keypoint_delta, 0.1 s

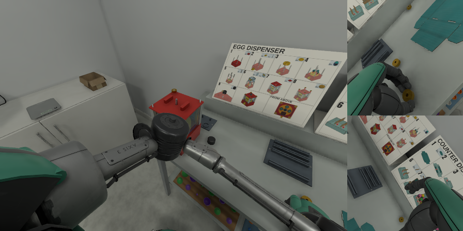R 569 221 97, -1 100 0, 16 1 99, 96, tips 15 -12 123, 24 106 124, 6 106 126, -10 41 66, -22 39 60. L 325 489 61, 0 100 0, -81 0 -59, 21, tips 15 -29 125, 24 -65 125, 6 -66 126, -10 -40 66, -21 -39 60. Base. Head 25 34. Camera 1308, -3 65 76, 100 5 0

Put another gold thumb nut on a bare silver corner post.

R500500500501500504499500496t500500500i500500500m500500500r500500499l500500500 L500500500512500509488500491t500499500i500504500m500501500r500500500l500500500 B500500500 E499500
